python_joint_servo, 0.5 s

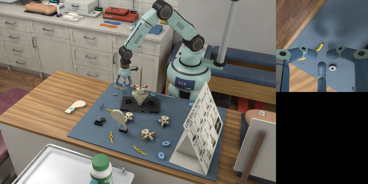R joints 47 40 102 2 35 -61, 345 -385 52, -1 -4 -100, 97 24 -2, 21, tips 0 -19 133, 16 9 132, -16 9 132. Torso joints 321. Base. Camera 1759 187 1054, -78 -26 -57, -33 94 3
arm.servo_j([0.814, 0.691, 1.772, 0.026, 0.605, -1.072])
arm.gripper.move(0.021)
arm.move_thumb(0.000, -0.019, 0.133)
arm.move_index(0.016, 0.009, 0.132)
arm.move_middle(-0.016, 0.009, 0.132)
torso.move(0.321)
base.move(0.000, 0.000, 0.000)

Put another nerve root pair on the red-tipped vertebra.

arm.servo_j([0.810, 0.726, 1.778, 0.007, 0.557, -1.052])
arm.gripper.move(0.022)
